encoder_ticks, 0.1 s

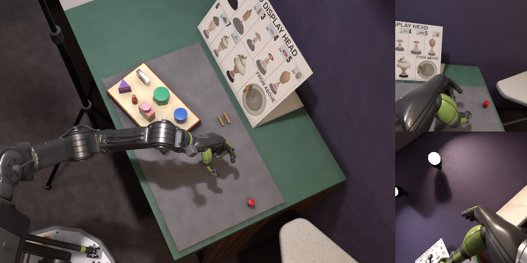R joints 22 21 11 141 -116 64 -108, 404 -118 411, 19 98 -3, 95 -18 28, 96, tips 15 -12 123, 21 106 124, 4 106 125, -13 107 122, -28 104 102. L joints 20 30 6 103 25 -70 63, 582 369 133, 50 -45 -74, -67 -74 0, 29, tips 15 -16 125, 15 -78 126, 6 -43 74, -10 -40 66, -21 -39 60. Torso joints 449. Base. Camera 511 -65 1486, -1 36 -93, 99 12 3
2303,2281,2168,3656,729,2772,816,96,15,-12,123,21,106,124,4,106,125,-13,107,122,-28,104,102,2275,2395,2118,3215,2335,1251,2766,29,15,-16,125,15,-78,126,6,-43,74,-10,-40,66,-21,-39,60,449,0,0,2048

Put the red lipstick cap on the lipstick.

2303,2282,2169,3656,730,2772,816,96,15,-12,123,21,106,124,4,106,125,-13,107,122,-28,104,102,2346,2349,2052,3122,2285,1290,2762,30,15,-16,125,15,-78,126,6,-43,74,-10,-40,65,-21,-39,60,449,0,0,2048
